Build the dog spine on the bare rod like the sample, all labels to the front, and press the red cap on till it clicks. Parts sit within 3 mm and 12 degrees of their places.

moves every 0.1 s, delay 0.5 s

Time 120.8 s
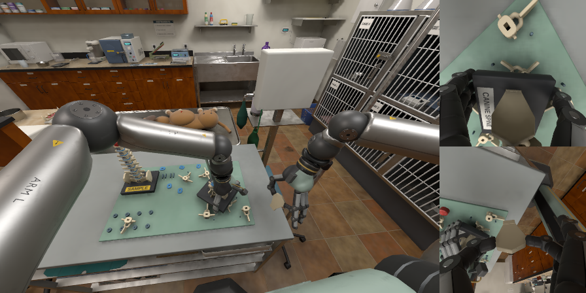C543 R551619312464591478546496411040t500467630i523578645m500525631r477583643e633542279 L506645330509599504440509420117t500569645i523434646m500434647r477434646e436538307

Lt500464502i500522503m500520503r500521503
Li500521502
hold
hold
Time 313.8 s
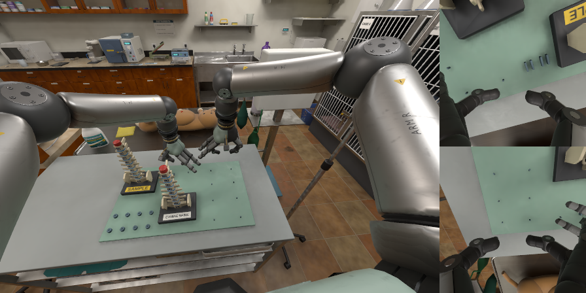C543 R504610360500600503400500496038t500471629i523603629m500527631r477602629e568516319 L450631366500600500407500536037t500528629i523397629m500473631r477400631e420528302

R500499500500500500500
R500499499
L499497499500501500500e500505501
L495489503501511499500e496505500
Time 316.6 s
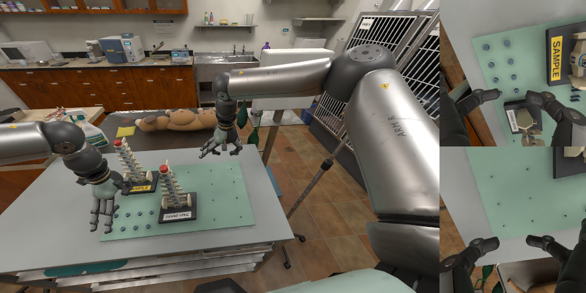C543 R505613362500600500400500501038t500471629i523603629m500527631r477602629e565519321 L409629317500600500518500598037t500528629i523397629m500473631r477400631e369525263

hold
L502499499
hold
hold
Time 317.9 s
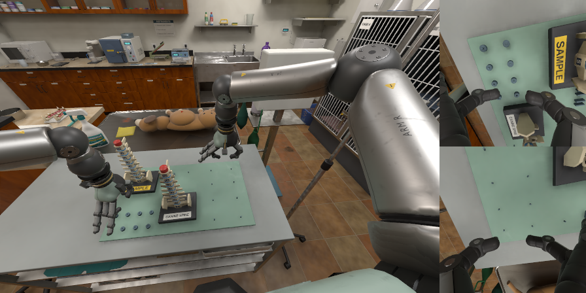C543 R505613355500600500400500500038t500471629i523603629m500527631r477602629e568519320 L409632317500600500518500598037t500528629i523397629m500473631r477400631e368528264

R463491455500491499500
R456492462500490500500
R450496474500490500500e447496496
R449500487500491501500e448499493
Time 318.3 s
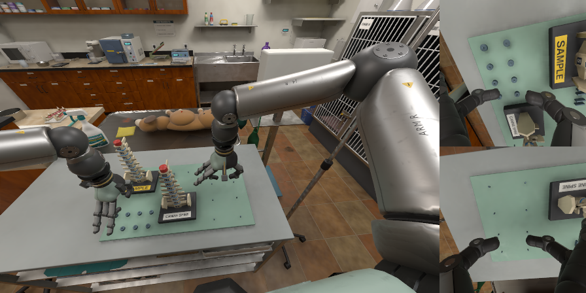C543 R501615330500600500400500492038t500471629i523603629m500527631r477602629e571518320 L409631318500600500518500598037t500528629i523397629m500473631r477400631e368528264

R458502496500493501500e459502493
R470502499500495501500
R486500500500497501500
hold
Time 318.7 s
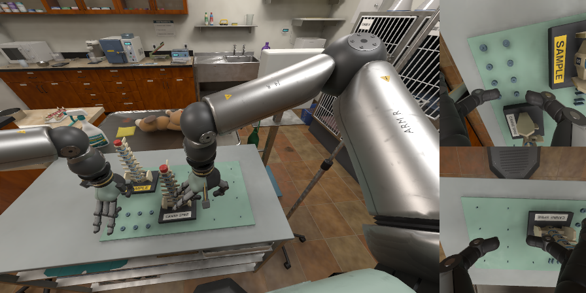C543 R485612310500600500402500479038t500471629i523603629m500527631r477602629e554515320 L409631318500600500518500598037t500528628i523397629m500473631r477400631e368528265

R502499499
hold
hold
hold
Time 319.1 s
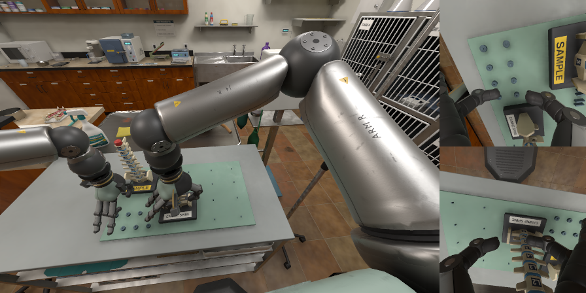C543 R466612307501600500405500468038t500471629i523603629m500527631r477602629e536515317 L409631318500600500518500598037t500528629i523397629m500473631r477400631e369528265

hold
R503499500
hold
hold
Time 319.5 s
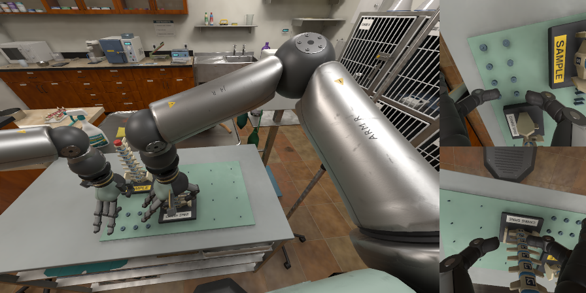C543 R465612307500600500406500467038t500471629i523603629m500527631r477602629e535515317 L409631318500600500518500598037t500528629i523397629m500473631r477400631e368528265

hold
hold
R515504498500504500500
R530510497500509500500
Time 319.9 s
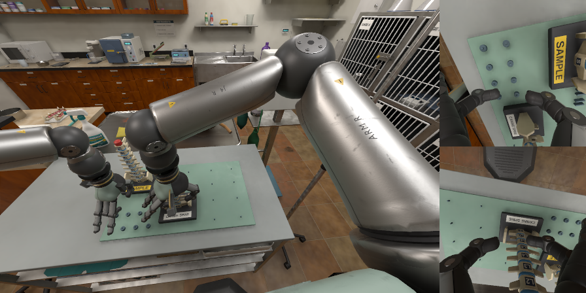C543 R465612307500600500406500467038t500471629i523603629m500527631r477602629e535515317 L409631318500600500518500598037t500528629i523397629m500473631r477400631e368528265

R544515497500514500500
R552518497499518500500e542511511
R553519499497524500500
R553521502497529500500
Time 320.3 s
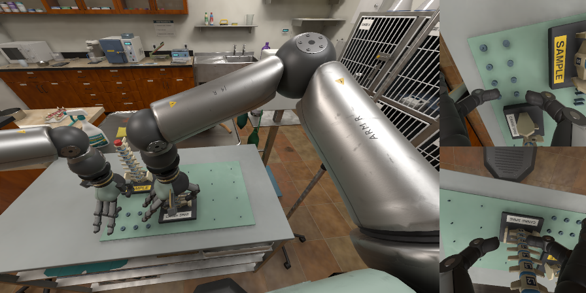C543 R466612307500600500405500468038t500471629i523603629m500527631r477602629e535515317 L409631318500600500518500598037t500528629i523397629m500473631r477400631e368528265

R548521512499528500500
R540519521501523499500
R530515522502517499500
R519509517503510499500
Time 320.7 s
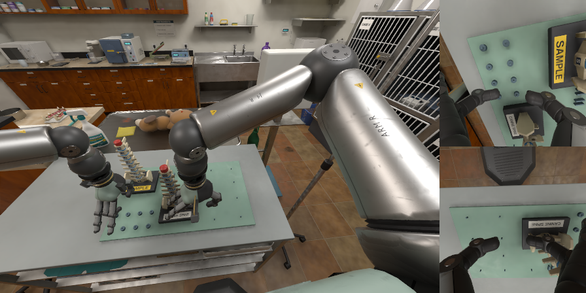C543 R484619306500600499400499491038t500471629i523603629m500527631r477602629e550519321 L409631318500600500518500598037t500528629i523397629m500473631r477400631e368528265

R510504509
hold
R500500499
R500500499500500500500
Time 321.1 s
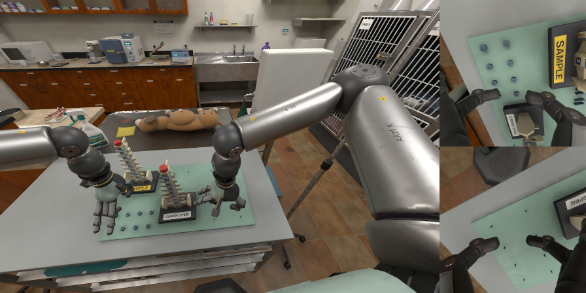C543 R504629313499600498404500530038t500471629i523603629m500527631r477602629e570527323 L409631318500600500518500598037t500528629i523397629m500473631r477400631e368528264

R502497499 L500497498
R508483497e508487494 L495483491
R515467494e517469486 L488467482
R522453491e526460477 L482452475
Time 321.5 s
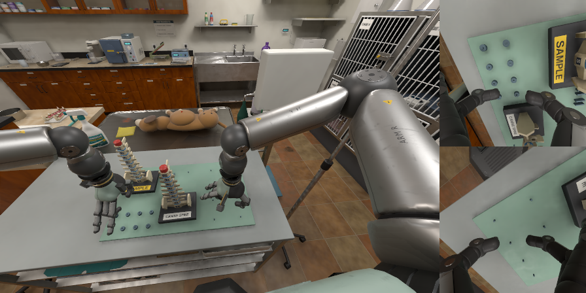C543 R508630317500600500406500535038t500471629i523603629m500527631r477602629e575529323 L409631318500600500518500598037t500528629i523397629m500473631r477400631e368528264

R525446489e532465473 L480446471
R522454491e527472474 L483454475
R516467495e518474477 L488467484e497492478
R509484499e507484486 L494483493e500492492
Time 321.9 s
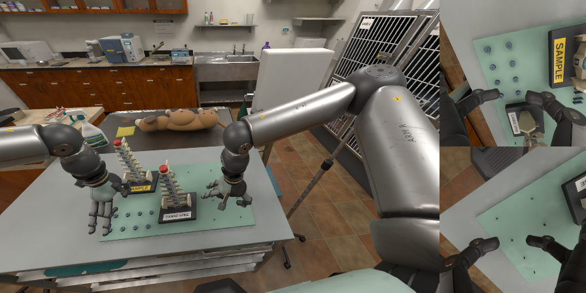C543 R510626316500600500406500535038t500471629i523603629m500527631r477602629e577527321 L407627315500600500518500598037t500528629i523397629m500473631r477400631e367527261

Re501494496
hold
hold
R501499498
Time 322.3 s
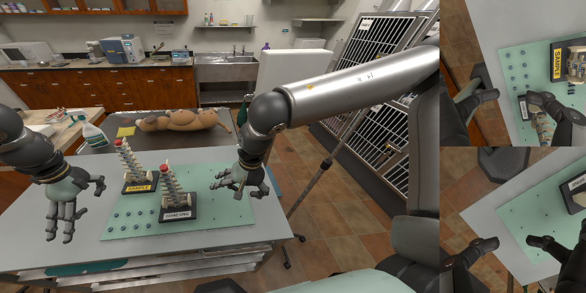C543 R519605313500600501406499535038t500471629i523603629m500527631r477602629e589511312 L399606306501600501518499598037t500528629i523397629m500473631r477400631e361523245

hold
hold
hold
hold
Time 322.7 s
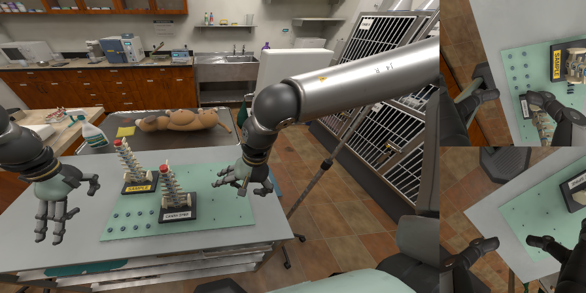C543 R520603313500600500406500535038t500471629i523603629m500527631r477602629e591507307 L398604304500600500518500598037t500528629i523397629m500473631r477400631e361521242

hold
hold
hold
hold
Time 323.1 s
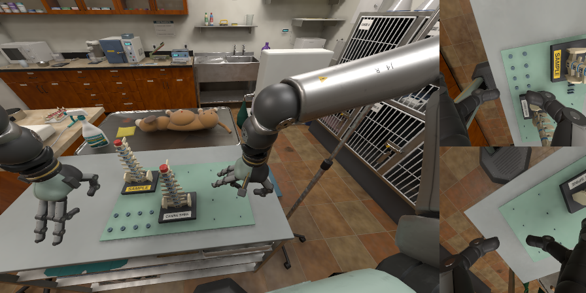C543 R520603313500600500406500535038t500471629i523603629m500527631r477602629e591507307 L398604304500600500518500598037t500528629i523397629m500473631r477400631e361521242

hold
hold
hold
hold
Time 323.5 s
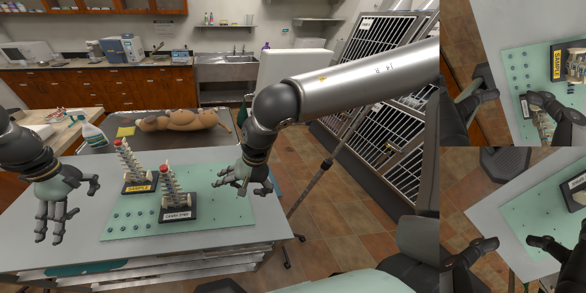C543 R520603313500600500406500535038t500471629i523603629m500527631r477602629e591507307 L398604304500600500518500598037t500528629i523397629m500473631r477400631e361521242

hold
hold
hold
hold
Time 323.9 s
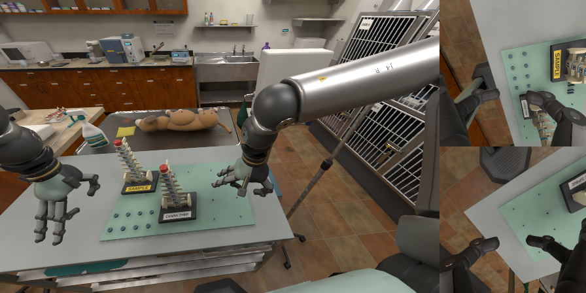C543 R520603313500600500406500535038t500471629i523603629m500527631r477602629e591507307 L398604304500600500518500598037t500528629i523397629m500473631r477400631e361521242

done
